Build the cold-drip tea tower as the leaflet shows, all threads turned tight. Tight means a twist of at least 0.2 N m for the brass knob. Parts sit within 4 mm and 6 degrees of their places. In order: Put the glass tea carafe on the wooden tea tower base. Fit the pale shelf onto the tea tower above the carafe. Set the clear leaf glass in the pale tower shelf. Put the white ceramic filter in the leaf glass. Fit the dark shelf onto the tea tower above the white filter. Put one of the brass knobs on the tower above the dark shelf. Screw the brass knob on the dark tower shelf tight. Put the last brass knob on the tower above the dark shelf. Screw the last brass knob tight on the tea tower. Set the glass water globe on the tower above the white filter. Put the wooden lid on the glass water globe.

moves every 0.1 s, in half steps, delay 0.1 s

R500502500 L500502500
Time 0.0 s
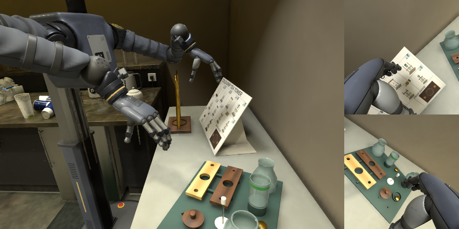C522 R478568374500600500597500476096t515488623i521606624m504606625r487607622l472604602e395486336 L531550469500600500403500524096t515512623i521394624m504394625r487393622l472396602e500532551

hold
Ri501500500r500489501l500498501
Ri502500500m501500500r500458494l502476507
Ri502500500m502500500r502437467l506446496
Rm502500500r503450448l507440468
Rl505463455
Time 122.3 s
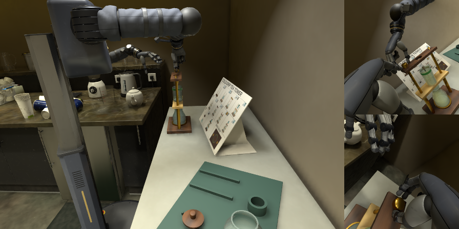C522 R502550553500600499499501600031t515524624i524570625m507570625r490540566l478539559e515493450 L464548575539583460425554539096t515512623i521394624m504394625r487393622l472396602e355543588

R502504499500424500500
R498502501500418500500e481552538
R498502501500412500500t500502500i500498500m500499500
R500504500500404500500t500505500i500495500m500496500
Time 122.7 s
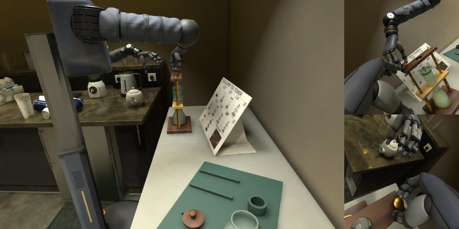C522 R503550553500600499444500583031t515524624i524570625m507570625r490540566l478539559e513502455 L465548575539583460425554539096t515512623i521394624m504394625r487393622l472396602e355543588

R500504500502394499500m500496500
R497502500502416499500t500505500i500495500m500495500
R497500500500460500500t500504500i499500500m500495500
Rt499500500i500501500m500495500
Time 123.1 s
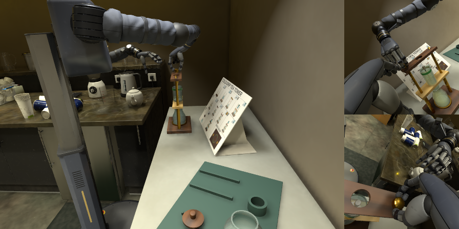C522 R502550553499600500406500533022t516527625i524564625m507565625r490540566l478539559e505504472 L464548575539583460425554539096t515512623i521394624m504394625r487393622l472396602e355542588

Rt500506498i500497499m500499499
R500504500500524497500t500514496i499492498m499496498r500500498l501501498e518492471
R498504501499562498500t501517495i499492498m499494497r500500497
R499502498499586498500t501514496i499495499m500495498l501501497
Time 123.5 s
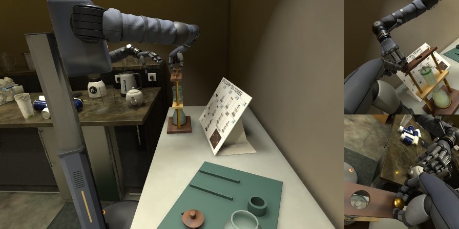C522 R502550553500600500410500544019t515528624i524562625m506563625r490540564l479539558e505503472 L464548575539583460425554539096t515512623i521394624m504394625r487393622l472396602e355542588

R500502500502592499500t502515496i499495499m500495498r500500497e536492416
R498502501503590500500r500500497l500500498
R498502501501584502500t503517495i499493498m499493497l500500498
R500502503501580502500r500501497l500500498
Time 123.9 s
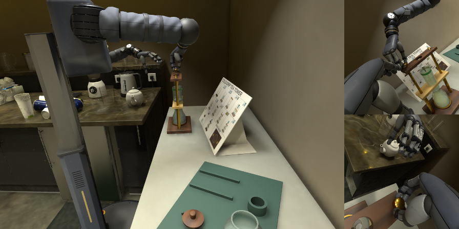C522 R502550552500600500457500590019t515529624i524562625m506563625r490540561l479540555e513501455 L465548574539583460425554539096t515512623i521394624m504394625r487393622l472396602e355542588

R500502503500578500500t503519494i499492497m500492497l500501498
R500502503500578500500t503521493i498491497m500492497r500501497l500501498e501502494
R502502503500584500500l500501498e495530509
R504500502500590500500r500501498l500501498
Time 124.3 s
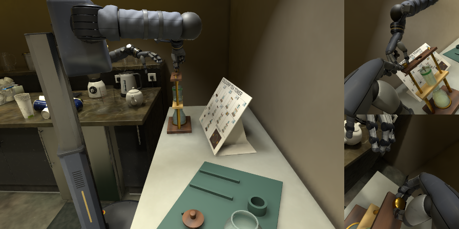C522 R502550553500600500514500599018t514529624i524561625m506563624r490541558l478541553e515497450 L464548575539583460425554539096t515512623i521394624m504394625r487393622l472396602e355542588

R501502502500594500500
R501502502500594500500
R501502502497594500500e476502570
R500502500497594500500
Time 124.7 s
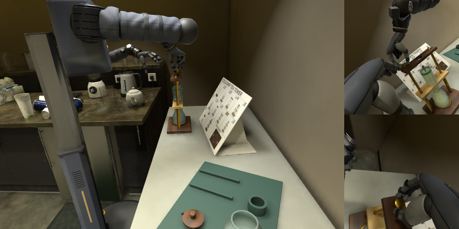C522 R502550553499600501573500568018t515529624i524562625m506563624r490542556l478542551e512501457 L464548575539583460425554539096t515512623i521394624m504394625r487393622l472396602e355542588

R500502500497594500500
R498504501497594500500e458506579
R499504498497594500500e457486577
R499504498498590501500t504516495i499493498m500493497r500501499e456480573
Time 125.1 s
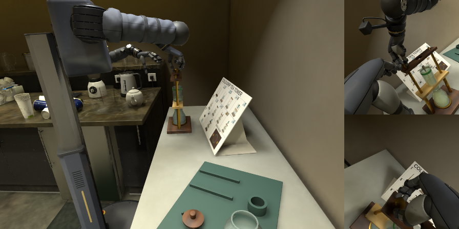C522 R502550553500600501600500506018t514530624i523562625m506563625r490542556l478542551e505502472 L464548575539583460425554539096t515512623i521394624m504394625r487393622l472396602e355542588

R500502500497560500500t501506499i500497499m500497499r500501500
R500500500497524500500t500499500i500501500m500501500r500499500
R500500500t500498500i500502500m500502500r500499500
Rt501497500i500503500m500503500
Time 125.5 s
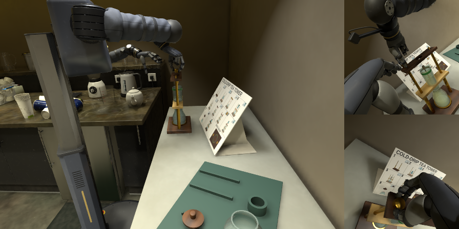C522 R502550553501600500596500470021t514528624i524563625m506565625r490542556l478542551e499500482 L464548575539583460425554539096t515512623i521394624m504394625r487393622l472396602e355542588

Rt500496500i500504500m500503500
Rt500497500
R500502500500494500500t500498500i500503500m500502500r500499502l500499503
R502502499500456500500r500499506
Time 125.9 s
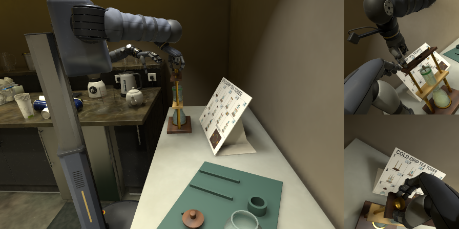C522 R502550553500600500596500471028t514524624i524567625m506568625r490542556l478541551e499500482 L464548575539583460425554539096t515512623i521394624m504394625r487393622l472396602e355542588

R502502499501410502500t501500500i500502500r500499505l501498506e549476433
R502502496501388502500m500501500
R501500494500382500500r500500502l500500503
R500502497500382500500r500500502l500500502e543488405
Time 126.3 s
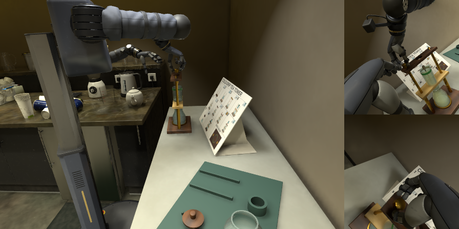C522 R502550553500600500593500535030t515524624i524570625m506569625r490540562l479539557e507497471 L464548575539583460425554539096t515512623i521394624m504394625r487393622l472396602e355542588

R500502500500384500500r500500502
R498500501501394502500r500500502e522480437
R500500503501408502500r500500502l501500501
R501500502503418500500r500500502
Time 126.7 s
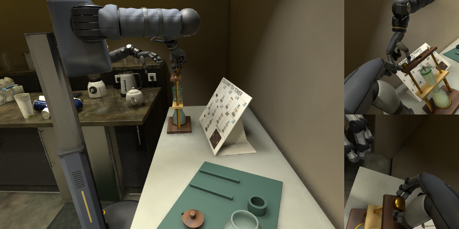C522 R502550553500600499530501595031t515524624i524570625m506570625r490540565l479539559e515493452 L464548575539583460425554539096t515512623i521394624m504394625r487393622l472396602e355542588

R502502499501424502500
R502502499501426502500
R503502500501426502500
R501502502500420500500
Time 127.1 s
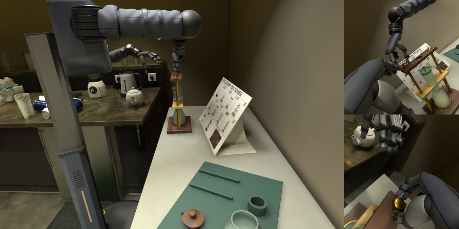C522 R502550552500600499482501598031t515524624i524570625m506570625r490540566l479539559e515496450 L464548575539583460425554539096t515512623i521394624m504394625r487393622l472396602e355542588

R498502501500416500500e481544548
R498502501500410500500t500504500i500496500m500496500
R500504500500400500500i500491500m500491500
R498502501502400499500t500504500i500496500m500496500
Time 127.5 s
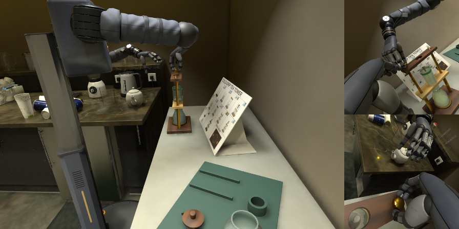C522 R503550553500600499426501567027t515526624i524567625m506568625r490540566l479539559e511504460 L465548575539583460425554539096t515512623i521394624m504394625r487393622l472396602e355542588

R497502500503434500500t500504500i499500500m500496500
R499500498500476500500t500503499i499498499m500499499
Rt501511497i499494498m500495498r500500498l500500498
R500502497499506498500t501519494i499490497m500493497r500500497
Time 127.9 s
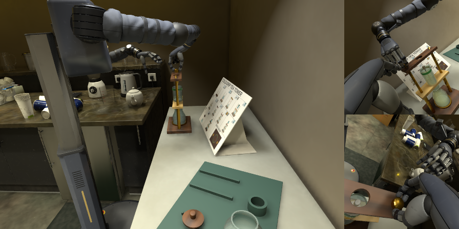C522 R502550553499600500406500534021t515527624i523565625m506563625r490540566l479539559e505503473 L464548575539583460425554539096t515512623i521394624m504394625r487393622l472396602e355542588

R499504498499538498500t502520494i499490498m500492497l500500497e524496456
R499504498499572498500i499490498m500491497r500500497
R499502498502588499500t502520494r500500497l501501498e540492412
R499502498503590500500t503520494i498491497l501501498
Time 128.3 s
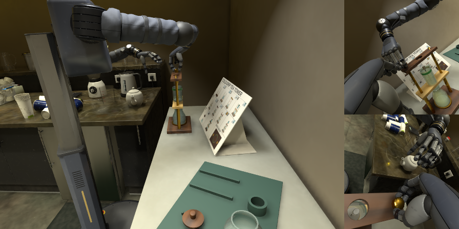C522 R502550553500600499424501565018t514529624i524562625m506561624r490540562l479539556e509503465 L464548575539583460425554539096t515512623i521394624m504394625r487393622l472396602e355542588

R499504498501588502500r500500497l500501498
R497504500500584500500
R498502501500578500500r500501497l500500498
R498502501500576500500e503496488
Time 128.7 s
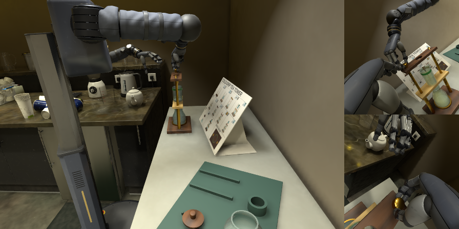C522 R502550553500600500478500598018t514529624i524562625m506561625r491540559l479541554e514498451 L465548575539583460425554539096t515512623i521394624m504394625r487393622l472396602e355542588

R501502502500578500500t505520493r499501498l500501498e497530500
R501502502500586500500e492534516
R501502502499592498500
R498502501499592498500t504520494r500502499
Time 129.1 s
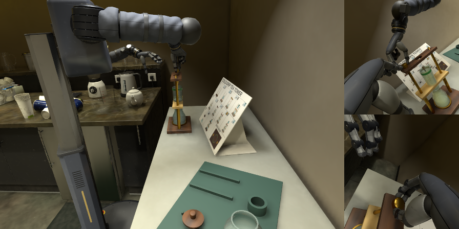C522 R503550552499600500538500593018t515529624i524563625m506561625r490541557l478541552e514501450 L465548574539583460425554539096t515512623i521394624m504394625r487393622l472396602e355542588

R498504501499592498500
R498504501497594500500e473504572
R496504501497594500500e467490582
R496504501497592500500
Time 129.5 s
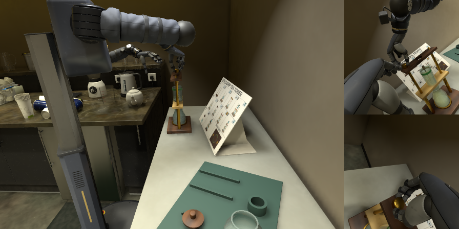C522 R503551552499600501588500547018t515529624i524563625m506561625r490543556l478542551e510503462 L465548574539583460425554539096t515512623i521394624m504394625r487393622l472396602e355542588

R497504502497592500500e458494579
R497504502498592501500e455486576
R497504502497578500500t503512497i499494499m500495498e458484563
R500502503497544500500t501502500i500499500m500499500
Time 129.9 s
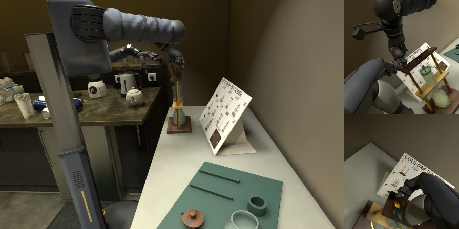C522 R502551552500600501598501483018t515529624i524563625m506562625r490543556l478542551e502501478 L464548575539583460425554539096t515512623i521394624m504394625r487393622l472396602e355542588

R500500503t500499500i500501500m500501500
Rt501498500i500502500m500502500
Rt501497500i500503500m500503500
Rt501496500i500504500m500504500
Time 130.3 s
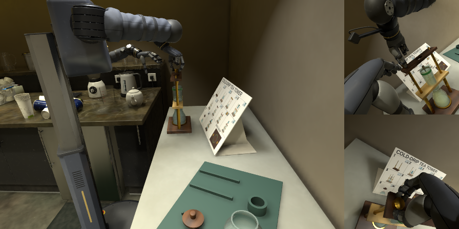C522 R502550552500600500596500471023t515527624i524565625m506564625r490543556l478542551e499500482 L464548575539583460425554539096t515512623i521394624m504394625r487393622l472396602e355542588

hold
R500502500
R502502499500482500500m500502500r500499502l500499503
R502502499500438500500m500502500r500498506
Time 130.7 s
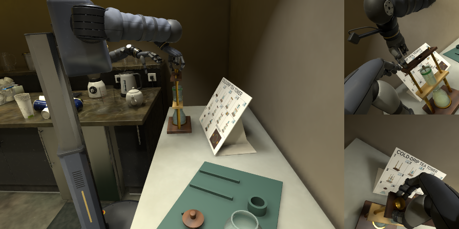C522 R502550553500600500596500473030t515523624i524569625m506568625r490543556l478542552e499500482 L464548575539583460425554539096t515512623i521394624m504394625r487393622l472396602e355542588

R502502499500402500500t500501500i500501500r500499505e552476426
R502502496500386500500l501498503
R500500497501384502500r500500502l501498503e548484406
R499502498501384502500r500500502l501499503
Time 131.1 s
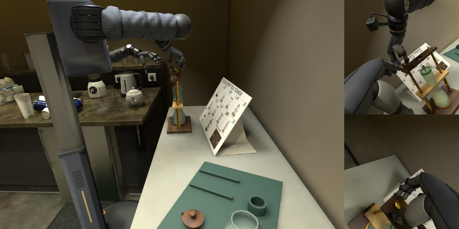C522 R503551553500600499590500543030t515524624i524570625m506569625r490541561l479539556e508497469 L464548575539583460425554539096t515512623i521394624m504394625r487393622l472396602e355542588

R500502500500388500500r500500502l500500502e530490418
R500502500503400500500r500500502l500500502e520480438
R501500502503412500500r500500502
R501500502501420502500
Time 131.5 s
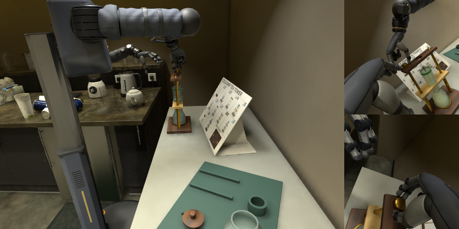C522 R502551552500600499533501594030t515524624i524570625m506569625r490541564l479539559e514494453 L464548575539583460425554539096t515512623i521394624m504394625r487393622l472396602e355542588

R501500502501424502500r500499501l500500501
R503500500500424500500
R503502500500424500500r500499501
R500504500500420500500
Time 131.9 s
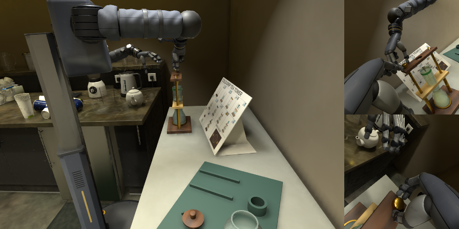C522 R503550553500600499477501597030t515524624i524570625m506569625r490540566l478539560e515496451 L464548575539583460425554539096t515512623i521394624m504394625r487393622l472396602e355542588

R498504501500416500500t500501500i500499500e477550546
R498502501500410500500t500505500i500495500m500495500
R500504500500398500500
R498500501501416502500t500505500i500495500m500495500
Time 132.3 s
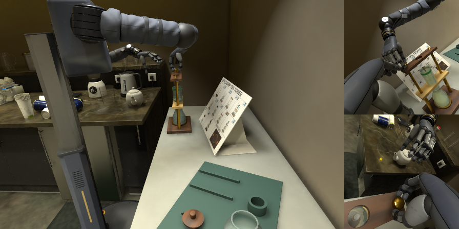C522 R503550553500600499423501563025t515527624i524567625m506567625r490540566l478539560e510505461 L465548575539583460425554539096t515512623i521394624m504394625r487393622l472396602e355542588

R497500502500458500500t500504500i500495500m500495500
R499502498500488497500t500505499i499498500m500499500
Rt500513496i499495498m500497498r500500498l501501498
R500502497500520500500t501521493i498492497m500494497r500500497
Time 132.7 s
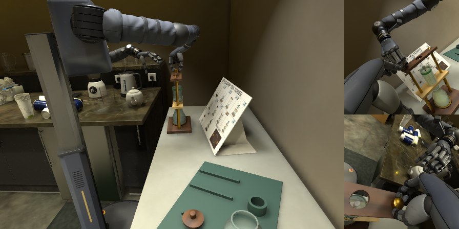C522 R502550553500600500408500538020t515528625i524564626m506562625r490540566l479539560e505504472 L464548575539583460425554539096t515512623i521394624m504394625r487393622l472396602e355542588

R497504500499556498500t502521493i499490496m500492496r500500497l501500497e530502441
R497502500499582498500t503521494i499489497m500491497r500500497l500500497
R497502500500590500500t504521493r500500497
R497502500503588500500r500500497l500500498e526480433
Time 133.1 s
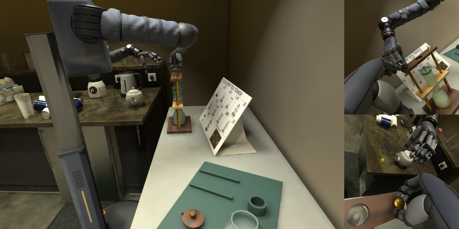C522 R503551553500600499433501574017t513530624i524563625m506561624r490540562l479539556e510504462 L465548575539583460425554539096t515512623i521394624m504394625r487393622l472396602e355542588

R496502501502584499500r500500497l501501498
R497502502500580500500
R497502502500578500500t506520494m499493497r500501497l500501498e505492483
R500502503500578500500e499516496
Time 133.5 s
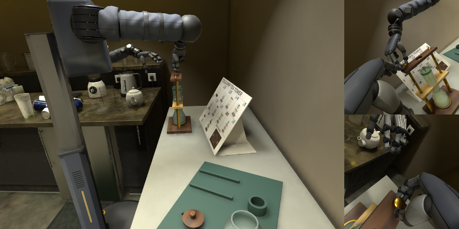C522 R503551553500600499488500599017t513530624i524562625m506561624r490540559l479540554e515499451 L465548575539583460425554539096t515512623i521394624m504394625r487393622l472396602e355542588

R502502503500582500500
R501502504499588498500t506520494i498491497r499501499l500501498
R498502504499592498500
R497502502500592497500m500495498r500501499
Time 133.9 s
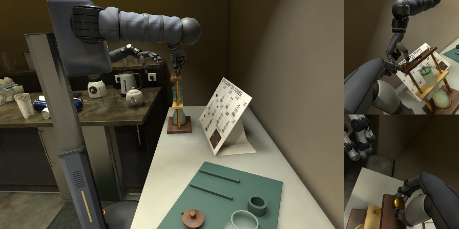C522 R503551552499600500556501583017t514529624i524562625m506561624r490541557l478541551e513501454 L465548574539583460425554539096t515512623i521394624m504394625r487393622l472396602e355542588

R497502502499590498500t506520494r500501499
R497502502499590498500r500502499
R497502502499592498500e464504577
R497502502497592500500e459494581
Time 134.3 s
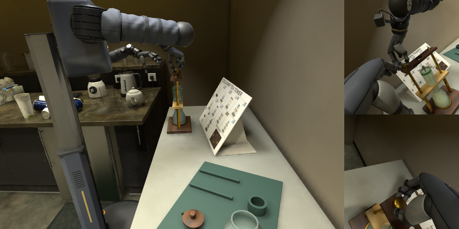C522 R502551552499600501593500538017t514530624i524563625m506561624r490543556l478542551e509504464 L465548574539583460425554539096t515512623i521394624m504394625r487393622l472396602e355542588

R498504504497592500500e455484581
R498504504497586500500t505515496i498492498m500495498e456476573
R500500503497556500500t502506499i499497499m500498499
R501500504497522500500t501499500i500501500m500499500
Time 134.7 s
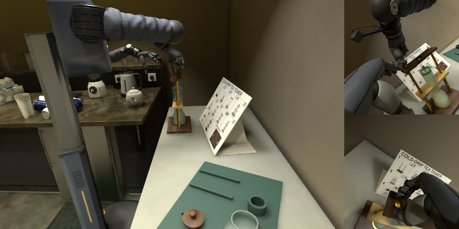C522 R502551552500600501597501476018t513530624i524563625m506562625r490543556l478542551e501501480 L464548575539583460425554539096t515512623i521394624m504394625r487393622l472396602e355542588

R502500503t501498500i500502500m500501500
Rt502497500i500503500m500502500
Rt502497500i500504500m500504500
Rt502496500i500504500m500505500r500499502l500499501
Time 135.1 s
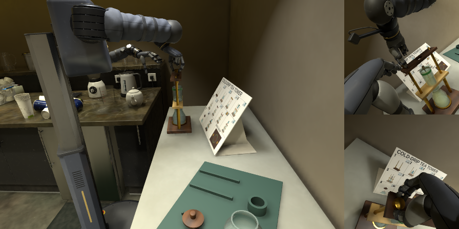C522 R502551553500600500596500471024t513526624i524566625m506565625r490543556l478542551e499500482 L464548575539583460425554539096t515512623i521394624m504394625r487393622l472396602e355542588

Rt501497500i500503500r500498506l500498505
R502502499500496500500t501499500r500498504l500499504
R502502499500458500500r500497504l501499506e525482470
R502500499500414500500m501501500r500498504
